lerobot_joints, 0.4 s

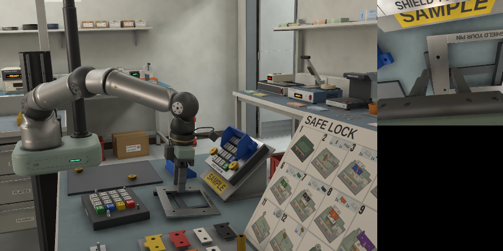R joints -25 69 30 40 -30 82 -42, 621 389 31, -5 -9 -99, 100 -6 -5, 43. Torso joints 500. Base. Camera 1634 119 428, -94 28 -21, 29 96 -3
{"j1.pos": -25.1, "j2.pos": 68.7, "j3.pos": 29.6, "j4.pos": 40.0, "j5.pos": -29.7, "j6.pos": 81.7, "j7.pos": -42.3, "grip.pos": 40, "t1.pos": 500.4, "forward.pos": 0.0, "left.pos": 0.0, "turn_left.pos": 0.0}

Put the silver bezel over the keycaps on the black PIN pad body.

{"j1.pos": -25.0, "j2.pos": 68.9, "j3.pos": 29.4, "j4.pos": 40.3, "j5.pos": -29.8, "j6.pos": 81.1, "j7.pos": -42.3, "grip.pos": 20, "t1.pos": 500.4, "forward.pos": 0.0, "left.pos": 0.1, "turn_left.pos": 0.0}
